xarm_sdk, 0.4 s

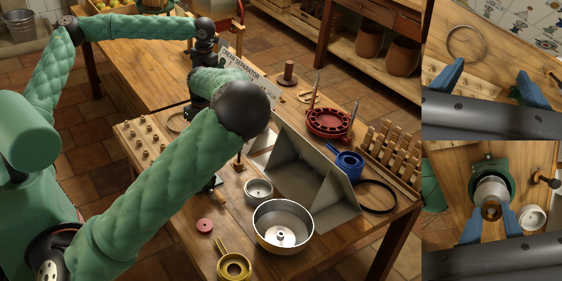R 633 88 230, 0 0 -100, 100 2 0, 30. L 809 348 252, 0 0 -100, 20 -98 0, 84. Base. Camera 68 -828 1112, 42 64 -65, 84 -55 0
right.set_servo_cartesian([632.6, 88.4, 229.7, -179.9, 0.1, 91.2])
right.set_gripper_position(233)
left.set_servo_cartesian([809.0, 347.5, 251.9, 179.9, 0.0, 11.6])
left.set_gripper_position(651)
base.move(0.0, 0.0, 0.0)

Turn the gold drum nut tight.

right.set_servo_cartesian([632.5, 88.6, 230.7, -179.9, 0.2, 96.1])
right.set_gripper_position(349)
left.set_servo_cartesian([808.9, 347.7, 251.9, 179.9, 0.0, 11.6])
